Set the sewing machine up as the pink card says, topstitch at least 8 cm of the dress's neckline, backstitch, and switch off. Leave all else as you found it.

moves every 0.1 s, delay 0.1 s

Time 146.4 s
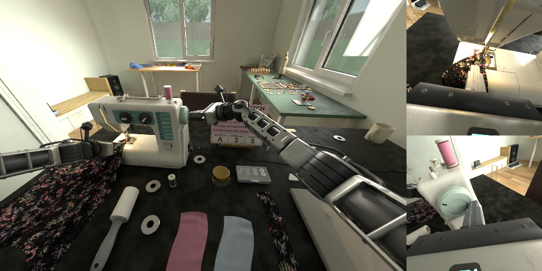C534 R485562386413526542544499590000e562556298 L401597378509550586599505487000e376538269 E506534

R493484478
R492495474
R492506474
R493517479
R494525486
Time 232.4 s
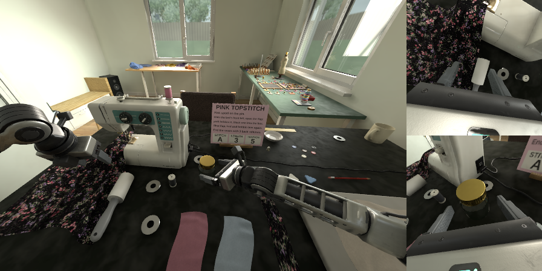C534 R508603345437547562570500572100e601574270 L412581332496590542599500511068e371534251 E506534

R504460496e511478506
R502456499e508476510
R500465499e505481508
R500483499e502491504
hold
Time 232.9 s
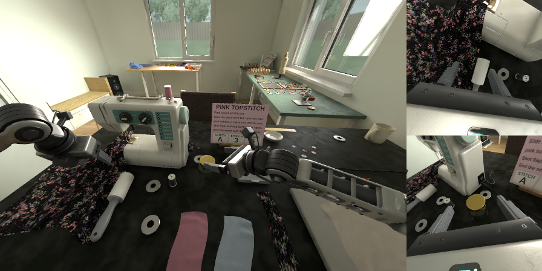C534 R511584342437547562570500572100e607564271 L412581332496590542599500511068e371534251 E506534

hold
hold
R505487495
R510475490
R513469488
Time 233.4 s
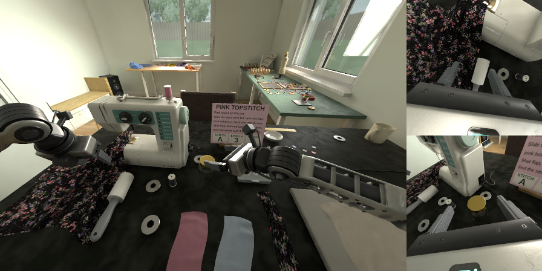C534 R511581342437547562570500572100e608562271 L412581332496590542599500511068e371534251 E506534

R512473488
R508482493
hold
hold
hold
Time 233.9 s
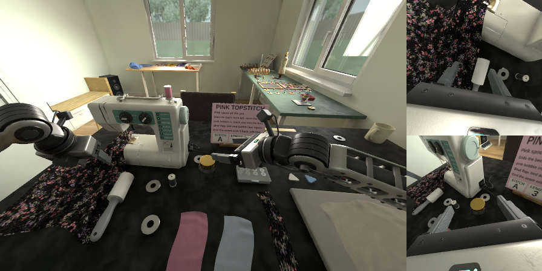C534 R516570337437547562570500572100e613556268 L412581332496590542599500511068e371534251 E506534

hold
hold
hold
hold
hold
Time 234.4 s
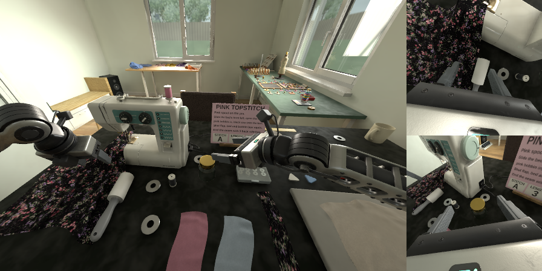C534 R516570337437547562570500572100e613556268 L412581332496590542599500511068e371534251 E506534

hold
hold
hold
hold
hold
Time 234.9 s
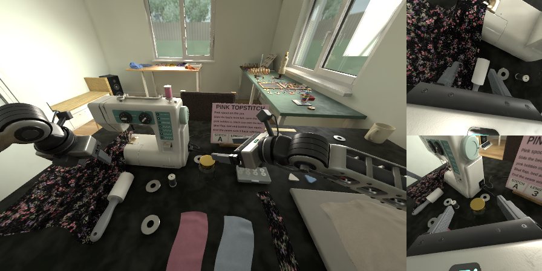C534 R516570337437547562570500572100e613556268 L412581332496590542599500511068e371534251 E506534

done
